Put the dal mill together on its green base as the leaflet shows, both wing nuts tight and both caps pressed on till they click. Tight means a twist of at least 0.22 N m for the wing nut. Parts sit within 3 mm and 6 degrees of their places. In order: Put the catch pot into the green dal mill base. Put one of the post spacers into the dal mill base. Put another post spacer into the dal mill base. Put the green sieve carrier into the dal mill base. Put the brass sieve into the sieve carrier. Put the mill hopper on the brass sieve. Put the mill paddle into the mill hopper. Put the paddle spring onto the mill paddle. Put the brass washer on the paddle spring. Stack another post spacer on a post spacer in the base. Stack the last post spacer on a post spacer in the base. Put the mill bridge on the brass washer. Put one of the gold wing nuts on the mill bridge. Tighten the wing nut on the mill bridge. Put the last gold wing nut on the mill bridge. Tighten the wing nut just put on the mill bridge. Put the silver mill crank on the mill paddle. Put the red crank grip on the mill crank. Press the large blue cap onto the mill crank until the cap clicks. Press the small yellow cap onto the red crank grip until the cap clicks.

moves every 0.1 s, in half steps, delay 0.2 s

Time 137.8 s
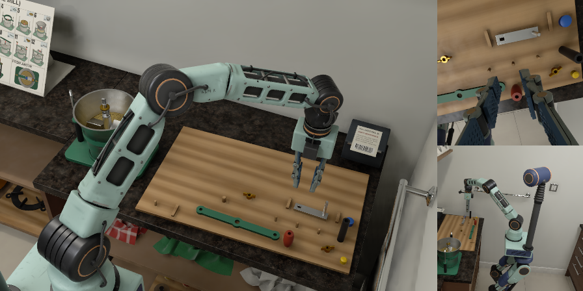C545 R564751471499600499594501465031e481662451

R576528461
R559528469
R540526479
R521522489
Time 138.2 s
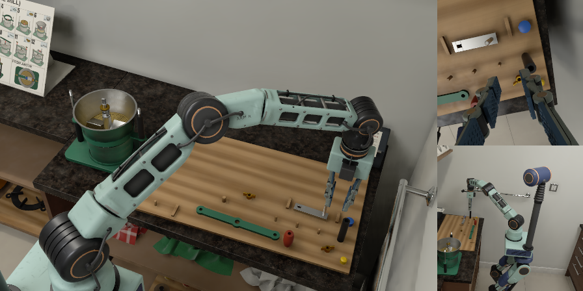C545 R583757461498600500594502465031e498676446

R508514497
hold
hold
hold
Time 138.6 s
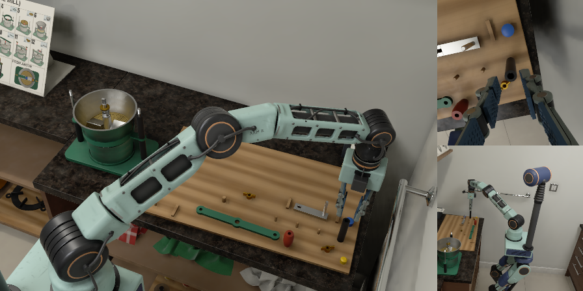C545 R589762458499600500594501465031e503681443

R500514502500500498500
R502526502
R500528500498500498500
R500524500
